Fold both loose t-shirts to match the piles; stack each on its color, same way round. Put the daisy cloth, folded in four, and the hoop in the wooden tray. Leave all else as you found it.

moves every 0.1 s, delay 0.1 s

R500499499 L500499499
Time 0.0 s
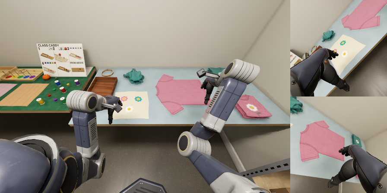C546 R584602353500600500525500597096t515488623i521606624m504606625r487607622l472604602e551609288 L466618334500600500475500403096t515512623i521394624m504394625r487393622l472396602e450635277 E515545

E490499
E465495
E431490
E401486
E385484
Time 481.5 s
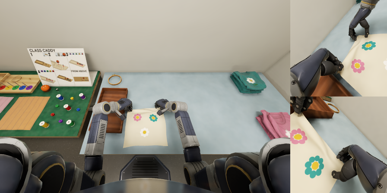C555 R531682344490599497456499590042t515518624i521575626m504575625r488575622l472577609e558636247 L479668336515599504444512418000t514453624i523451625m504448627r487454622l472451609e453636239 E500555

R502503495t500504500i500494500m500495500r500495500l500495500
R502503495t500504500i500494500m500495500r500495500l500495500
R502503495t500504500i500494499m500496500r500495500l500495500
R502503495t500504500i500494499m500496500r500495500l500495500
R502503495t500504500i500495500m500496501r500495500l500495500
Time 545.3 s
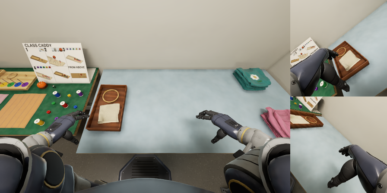C555 R575624291484598512465483592096t515487623i521606624m504606626r487607621l473602603e568626209 L433623289513597519485521403096t515513623i521394624m504394625r487393622l472395602e465633230 E500555

hold
hold
hold
L499502502t500496501i500504501m500505500r500504500l500503502
L499504506499501500500t500488501i500512501m500512500r500512500l500509505
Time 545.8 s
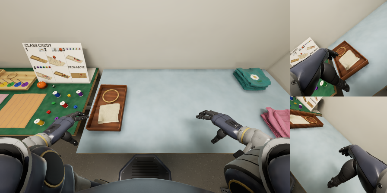C555 R575624291484598512465483592096t515487623i521606624m504606626r487607621l473602603e568626208 L433623288513597519485521403096t515513623i521394624m504394625r487393622l472395602e465634231 E500555

L500505509t500487501i500514500m500512500r500511500
L500505511499501501500t500487500i500511500m500512500r500511500l501510504
L500507513498501501500t500487500i500512500m500512500r500511500l501510503
L500509515498501500500t500487500i500513500m500512500r500511500l500509502
L499510517498501500500t500487500i500512500m500512500r500511500l500513501
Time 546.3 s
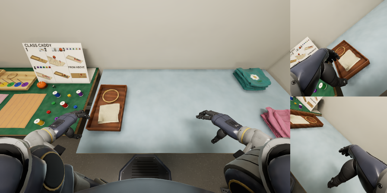C555 R575624291484598512465483592096t515487623i521606624m504606626r487607621l473602603e568626208 L433626294513598516483518403067t515494624i521413626m504412625r488410622l473410608e463634231 E500555

L499512519497501501500t500497500i500501500m500501500r500508500l500507500
L500513520497501501500t500487498i500505499m500503499r500508500l500506500
L500514519498501501500t500498500i500503500m500505500
L500515518498501501500t500498500m500505500l500502500
L500515518497502501500m500499500
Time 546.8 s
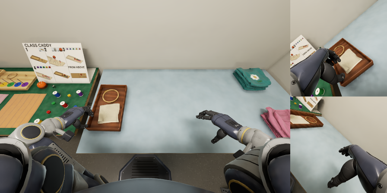C555 R575624291484598512465483592096t515487623i521606624m504606626r487607621l473602603e568626208 L433633304513599510481513403040t515478624i521425625m504422625r488424622l472422609e460635233 E500555

L499515518497502501500t501488498i500506499m500501499
L499516517498501500500t500501500i500501500m500500501
L500516517498501500500i500498500m500502501
L500517516498501501500
L500517517498501501500
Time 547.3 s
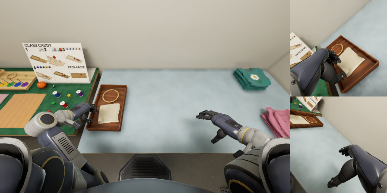C555 R575624291484598512465483592096t515487623i521606624m504606626r487607621l473602603e568626208 L432642313512599505478507403038t515478624i521427625m504424626r488425622l473423609e457635237 E500555

L500518517
L500519517499500501500
L501520515498500501500
L501520512498501501500
L500521509
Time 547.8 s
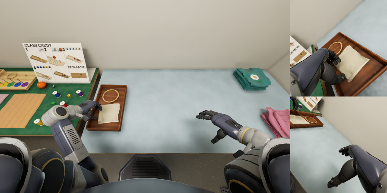C555 R575624291484598512465483592096t515487623i521606624m504606626r487607621l473602603e568626208 L433652323511599500477503403040t515481624i521425625m504425626r488425622l473423609e456636241 E500555

L500521505499500500500
L500521501
L500519499
L500518499
L500515499
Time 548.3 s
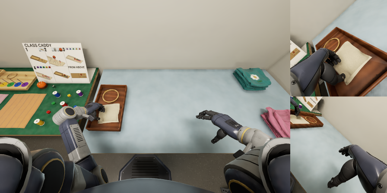C555 R575624291484598512465483592096t515487623i521606624m504606626r487607621l473602603e568626208 L433664325511599498476501403040t515481624i521425625m504425626r488425622l473423609e456636239 E500555

L500513499
L500510499
L500507499
L500504499
hold
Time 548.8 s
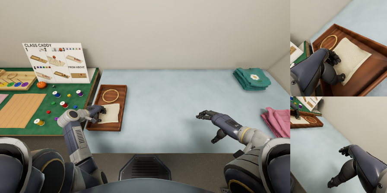C555 R575624291484598512465483592096t515487623i521606624m504606626r487607621l473602603e568626208 L433670326511599499476501403040t515481624i521425625m504426625r488425622l473423609e456635237 E500555

hold
L499497499
L499491499
L500483499
L500478499
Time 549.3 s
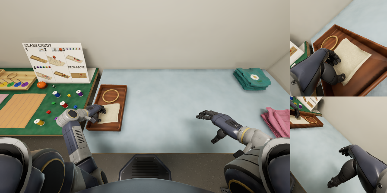C555 R575624291484598512465483592096t515487623i521606624m504606626r487607621l473602603e568626208 L433668325510599498476501403041t515481624i521425625m504425626r488425622l473423609e456635238 E500555

L500477499
L500478499
L500481499
L500485499
L500492500
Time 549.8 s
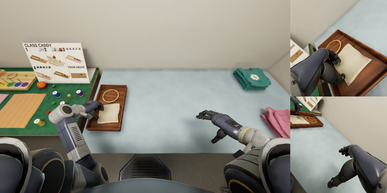C555 R575624291484598512465483592096t515487623i521606624m504606626r487607621l473602603e568626208 L433657325510599499476501403041t515481624i521425625m504425626r488425622l473423609e455636242 E500555

hold
L500500499
hold
L500499498t500504500i500496500m500496499r500495500l500495500
L500495497501500500500t500513500i500487500m500487499r500487500l500487500
L499491495t500520500i500480500m500482500r500480500l500484498
L499487492502499500500t501520501i500479501m500478501r500479500l500484495
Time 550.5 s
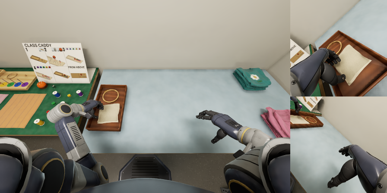C555 R575624291484598512465483592096t515487623i521606624m504606626r487607621l473602603e568626208 L433655325510599499476501403051t515486624i521420625m504420625r488419622l472416610e455636242 E500555

L500483490503499499500t500516500i500486500m500482500r500485499l500487494
L500479486503499499500t500511498m500488499r500491499l500490495
L499477484503499499500i500495498r500494500
L500477482503499499500m500498500r500496500
L500478481503499499500
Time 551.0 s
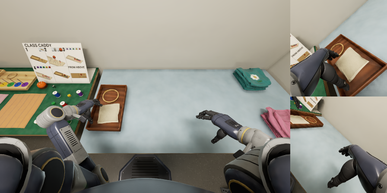C555 R575624291484598512465483592096t515487623i521606624m504606626r487607621l473602603e568626208 L433645319511599504478507403096t515511623i521397625m504394625r487395622l472396602e456636240 E500555

L500480480503499499500
L500482480503499499500
L500483478503498499500
L500483477503498499500
L500483476503499499500
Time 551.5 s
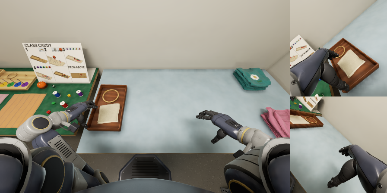C555 R575624291484598512465483592096t515487623i521606624m504606626r487607621l473602603e568626208 L433634309512599511481513403096t515512623i521398625m504394625r487393622l472395602e458635236 E500555

L500484475502499499500
L500486474502499500500
L500488474502499500500
L500490476502499499500
L500492480502499499500
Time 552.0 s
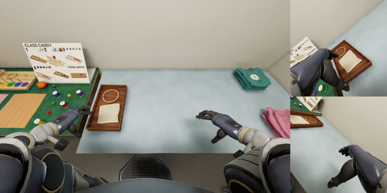C555 R575624291484598512465483592096t515487623i521606624m504606626r487607621l473602603e568626208 L433626296512598516483518403096t515512623i521398625m504394625r487393622l472395602e463634232 E500555

L500494484
L500496488501500499500
hold
L500500498
hold
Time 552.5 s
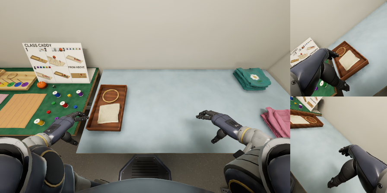C555 R575624291484598512465483592096t515487623i521606624m504606626r487607621l473602603e568626209 L433623288514597519485521404096t515512623i521398625m504394625r487393622l472395602e465634231 E500555

hold
hold
hold
hold
hold
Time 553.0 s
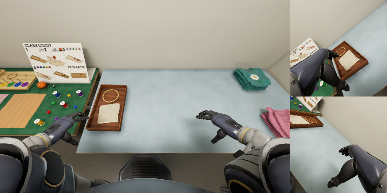C555 R575624291484598512465483592096t515487623i521606624m504606626r487607621l473602603e568626208 L433623288514597519485521404096t515512623i521398625m504394625r487393622l472395602e465634231 E500555

hold
hold
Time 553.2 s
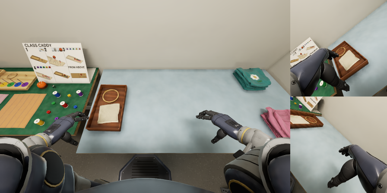C555 R575624291484598512465483592096t515487623i521606624m504606626r487607621l473602603e568626208 L433623288514597519485521404096t515512623i521398625m504394625r487393622l472395602e465634231 E500555

hold
hold
hold
hold
hold
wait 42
done
